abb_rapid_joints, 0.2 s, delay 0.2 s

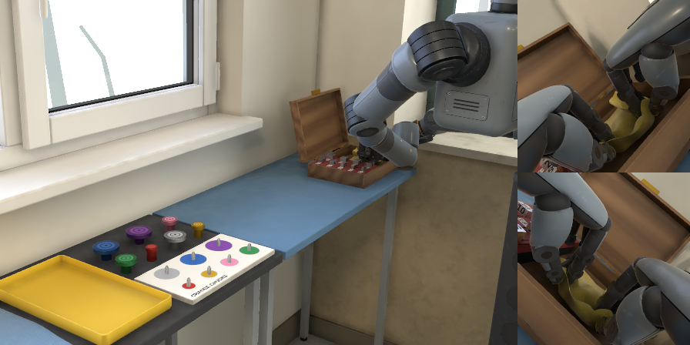R joints -14 40 -6 108 54 -28 -20, 528 -340 28, 37 13 -92, 86 33 39, 0, tips 11 41 122, 24 52 125, 6 56 125, -14 42 57. L joints 56 -5 -98 60 -11 -59 112, 522 -265 33, 39 -19 -90, -88 23 -42, 0, tips 16 -39 123, 24 -54 126, 6 -54 121, -13 -42 57. Torso joints 658. Base. Camera -543 1459 618, 63 -71 -30, -74 -67 3
T_ROB_R: MoveAbsJ [-14.2,39.9,-5.7,107.6,54.0,-28.2,-20.5], vmax, fine, tool0;
T_ROB_R: g_MoveTo 0.0;
T_ROB_R: Set_thumb [11.4,40.7,122.1];
T_ROB_R: Set_index [23.9,51.9,124.6];
T_ROB_R: Set_middle [5.6,56.2,124.6];
T_ROB_R: Set_ring [-13.5,42.4,57.2];
T_ROB_L: MoveAbsJ [56.5,-5.2,-98.2,59.9,-11.1,-59.2,112.1], vmax, fine, tool0;
T_ROB_L: g_MoveTo 0.0;
T_ROB_L: Set_thumb [16.0,-39.4,123.4];
T_ROB_L: Set_index [24.1,-54.2,125.9];
T_ROB_L: Set_middle [5.6,-53.6,121.2];
T_ROB_L: Set_ring [-13.5,-42.2,57.1];
Set_torso [658.0];
Set_base [0.0,0.0,0.0];

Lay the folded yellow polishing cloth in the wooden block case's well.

T_ROB_R: MoveAbsJ [-13.2,40.2,-5.8,107.7,54.0,-29.1,-19.9], vmax, fine, tool0;
T_ROB_R: g_MoveTo 25.4;
T_ROB_R: Set_thumb [17.3,26.7,123.8];
T_ROB_R: Set_index [25.1,66.9,124.4];
T_ROB_R: Set_middle [5.6,66.1,124.5];
T_ROB_R: Set_ring [-13.3,40.2,66.6];
T_ROB_L: MoveAbsJ [57.1,-4.9,-97.2,60.2,-10.4,-58.9,111.0], vmax, fine, tool0;
T_ROB_L: g_MoveTo 24.9;
T_ROB_L: Set_thumb [17.2,-27.4,123.6];
T_ROB_L: Set_index [25.0,-66.0,124.3];
T_ROB_L: Set_middle [5.6,-65.7,124.7];
T_ROB_L: Set_ring [-13.2,-40.5,66.9];
